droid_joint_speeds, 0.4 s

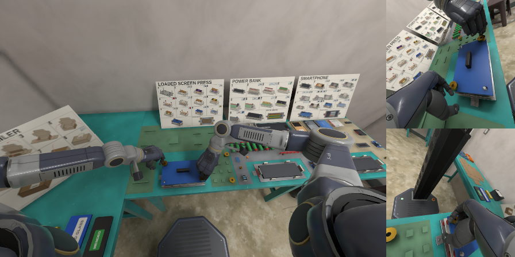R joints 41 73 -104 94 109 -76 -92, 333 -94 78, 0 0 -100, -77 64 0, 16, tips 15 21 125, 17 61 123, 7 44 74, -10 41 66, -21 39 60. L joints 58 88 -123 111 69 -24 7, 402 140 76, 0 0 -100, -57 82 0, 14, tips 15 -21 124, 17 -56 122, 6 -44 74, -10 -40 66, -21 -39 59. Torso joints 610. Base. Camera 110 -5 666, 65 -6 -76, -8 -100 0

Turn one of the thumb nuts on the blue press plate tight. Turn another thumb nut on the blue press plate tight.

[-0.16, -0.04, 0.02, 0.04, -0.06, 0.09, 0.19, 0.74, 0.000, 0.000, 0.000, -0.003, 0.023, 0.002, 0.000, 0.000, 0.000, 0.000, 0.000, 0.000, 0.000, 0.000, 0.000, -0.14, -0.16, 0.12, -0.01, -0.28, -0.19, 0.28, 0.72, 0.000, 0.000, 0.000, -0.001, -0.031, 0.001, 0.000, 0.000, 0.000, 0.000, 0.000, 0.000, 0.000, 0.000, 0.000, 0.001, 0.000, 0.000, -0.002]
